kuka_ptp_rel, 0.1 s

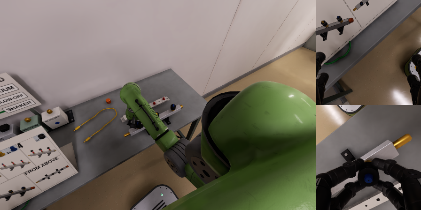R joints -3 -31 86 55 56 -143 7, 453 -181 110, 1 0 -100, 62 78 0, 10, tips 18 -13 146, 18 13 146, -18 12 146, -18 -10 146. L joints 67 -31 70 69 98 -145 43, 347 431 109, 50 -35 -79, -73 -66 -18, 126, tips 18 74 147, 18 -74 147, -18 -74 147, -18 74 147. Torso joints 793. Base. Head -37 52. Camera 93 -45 753, 49 -37 -79, -60 -80 0

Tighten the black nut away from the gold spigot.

R: PTP_REL {A1 -0.18, A2 -0.29, A3 -0.20, A4 0.62, A5 -0.68, A6 0.36, A7 11.54}
R: GRIP(5.3)
R: SET_thumb({thumb_x 0.0, thumb_y 1.1, thumb_z -1.2})
R: SET_index({index_x 0.0, index_y -2.5, index_z -0.7})
R: SET_middle({middle_x 0.0, middle_y -1.6, middle_z -0.9})
R: SET_ring({ring_x 0.0, ring_y 2.6, ring_z -0.4})
